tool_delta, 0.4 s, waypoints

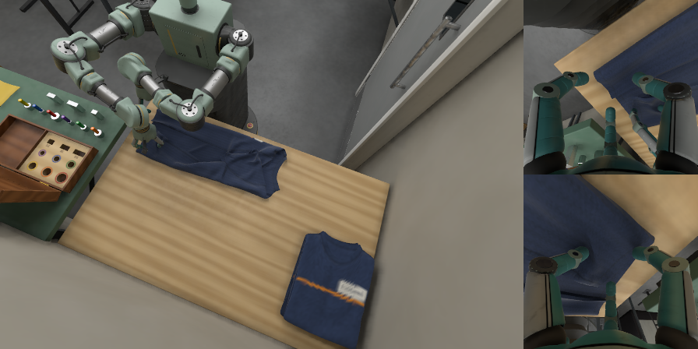R -469 995 497, -19 98 7, -91 -20 35, 71, tips 0 -44 147, 38 22 146, -38 22 147. L -439 942 652, 0 100 0, 93 0 -36, 71, tips 0 44 147, 38 -22 147, -38 -22 147. Base. Camera 1822, 4 94 33, 100 -4 0

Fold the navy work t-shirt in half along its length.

R500519505500500500499t500502500i500500500m500499500 L500500500500500500499t500500500i500501500m500500500 B500500500
